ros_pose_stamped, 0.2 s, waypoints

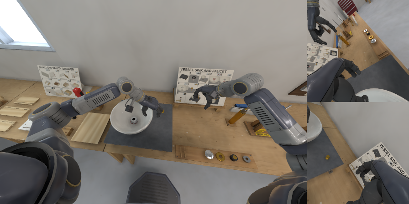R 518 -208 1103, 0 0 -100, 88 48 0, 70, tips 15 4 125, 23 89 126, 6 89 125, -10 40 66, -21 39 60. L 438 61 1042, 0 0 -100, -11 99 0, 54, tips 16 -12 124, 23 -81 126, 6 -81 125, -10 -40 66, -22 -39 60. Base. Camera 111 9 1540, 65 8 -76, 13 -99 0
right_pose: {position: {x: 0.5179, y: -0.2076, z: 1.1032}, orientation: {x: -0.511, y: -0.859, z: 0.000, w: 0.002}}
right_gripper: {position: 0.0697}
right_thumb: {thumb_x: 0.0151, thumb_y: 0.0044, thumb_z: 0.1246}
right_index: {index_x: 0.0234, index_y: 0.0891, index_z: 0.1257}
right_middle: {middle_x: 0.0063, middle_y: 0.0893, middle_z: 0.1250}
right_ring: {ring_x: -0.0099, ring_y: 0.0401, ring_z: 0.0663}
right_little: {little_x: -0.0213, little_y: 0.0393, little_z: 0.0597}
left_pose: {position: {x: 0.4378, y: 0.0610, z: 1.0417}, orientation: {x: -0.056, y: 0.998, z: 0.000, w: 0.000}}
left_gripper: {position: 0.0538}
left_thumb: {thumb_x: 0.0156, thumb_y: -0.0124, thumb_z: 0.1242}
left_index: {index_x: 0.0231, index_y: -0.0811, index_z: 0.1257}
left_middle: {middle_x: 0.0059, middle_y: -0.0813, middle_z: 0.1252}
left_ring: {ring_x: -0.0098, ring_y: -0.0404, ring_z: 0.0659}
left_little: {little_x: -0.0215, little_y: -0.0389, little_z: 0.0596}
base: {forward: 0.0000, left: 0.0000, turn_left: 0.000}

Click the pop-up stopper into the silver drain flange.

right_pose: {position: {x: 0.5176, y: -0.2074, z: 1.1032}, orientation: {x: -0.511, y: -0.859, z: -0.001, w: 0.002}}
right_thumb: {thumb_x: 0.0152, thumb_y: 0.0042, thumb_z: 0.1245}
right_index: {index_x: 0.0234, index_y: 0.0893, index_z: 0.1257}
right_middle: {middle_x: 0.0062, middle_y: 0.0894, middle_z: 0.1250}
right_ring: {ring_x: -0.0099, ring_y: 0.0401, ring_z: 0.0664}
right_little: {little_x: -0.0210, little_y: 0.0395, little_z: 0.0598}
left_pose: {position: {x: 0.4351, y: 0.0510, z: 1.0412}, orientation: {x: -0.082, y: 0.997, z: 0.000, w: 0.000}}
left_gripper: {position: 0.0537}
left_thumb: {thumb_x: 0.0155, thumb_y: -0.0126, thumb_z: 0.1242}
left_index: {index_x: 0.0232, index_y: -0.0809, index_z: 0.1257}
left_middle: {middle_x: 0.0058, middle_y: -0.0815, middle_z: 0.1254}
left_ring: {ring_x: -0.0098, ring_y: -0.0404, ring_z: 0.0660}
left_little: {little_x: -0.0213, little_y: -0.0388, little_z: 0.0592}
